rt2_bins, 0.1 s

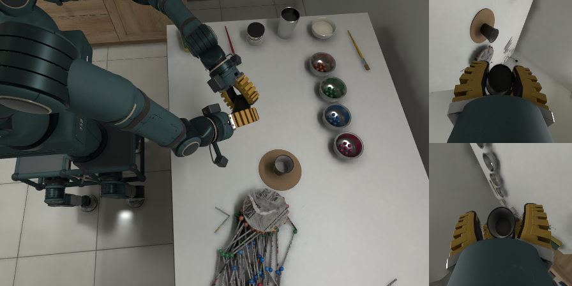R 634 -176 191, 79 39 -48, -56 13 -82, 67. L 648 -123 191, 54 -70 -47, 55 -13 82, 39. Camera 527 -518 896, 4 37 -93, 100 -9 1

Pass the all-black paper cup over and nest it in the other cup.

0 129 128 128 128 128 128 61 128 128 128 128 128 128 147
